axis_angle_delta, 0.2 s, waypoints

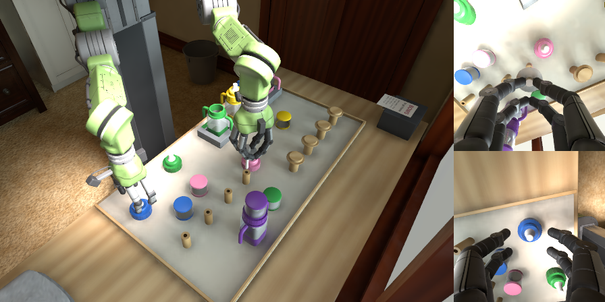R 390 -388 84, 0 0 -100, -99 16 0, 61, tips 19 -38 147, 18 38 147, -18 38 147, -18 -38 147. L 568 -135 157, 0 0 -100, 49 87 0, 9, tips 18 12 146, 18 -13 146, -18 -6 146, -18 6 146. Base. Camera 883 -626 760, -43 54 -72, 78 62 0

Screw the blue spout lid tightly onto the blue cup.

right position: 0.0 0.0 0.0; rotation: -0.97 -0.07 -0.23 0.3; gripper: 6.1; thumb: 0.0 -0.1 0.0; index: 0.0 0.0 0.0; middle: 0.0 0.0 0.0; ring: 0.0 0.0 0.0
left position: -4.5 2.4 5.7; rotation: -0.25 0.34 0.91 0.9; gripper: 0.0; thumb: 0.0 -0.9 -0.4; index: 0.0 1.3 -0.5; middle: 0.0 1.1 -0.5; ring: 0.0 -1.1 -0.5
base: 0.0 0.0 0.0
